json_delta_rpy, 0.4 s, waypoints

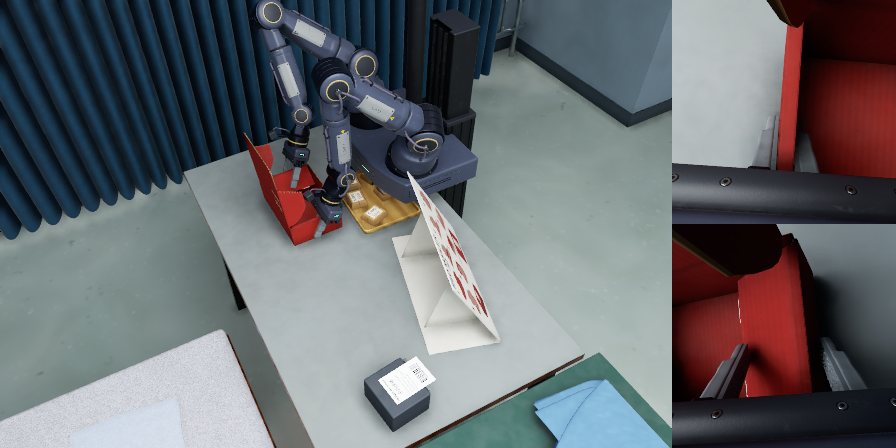R 397 -64 837, 43 26 -87, 0 -96 -29, 66. L 403 158 800, 43 1 -90, 1 -100 0, 9. Base. Camera 827 1350 2132, -26 -64 -72, -90 43 -6

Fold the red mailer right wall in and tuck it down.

{"right": {"position": {"x": 0.8, "y": 0.1, "z": -1.0}, "rotation": {"roll": 0.0, "pitch": 0.1, "yaw": 0.0}, "grip": 0.51}, "left": {"position": {"x": 1.0, "y": -1.0, "z": -8.6}, "rotation": {"roll": 0.1, "pitch": -2.5, "yaw": -0.5}, "grip": 0.00}, "base": {"forward": 0.0, "left": -0.1, "turn_left": 0.0}}
